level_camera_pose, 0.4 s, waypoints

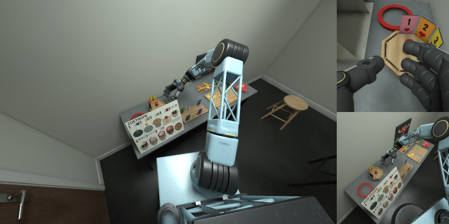R 0 738 721, -71 58 -40, -50 -1 87, 26, tips 0 -26 176, 30 24 178, 0 23 178, -30 24 178. Camera 918, 0 81 59, 100 0 0
R500685430429558460450499587026t500500500i500500500m500500500r500500500

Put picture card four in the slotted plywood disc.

R534700413430558459449500586026r500501500
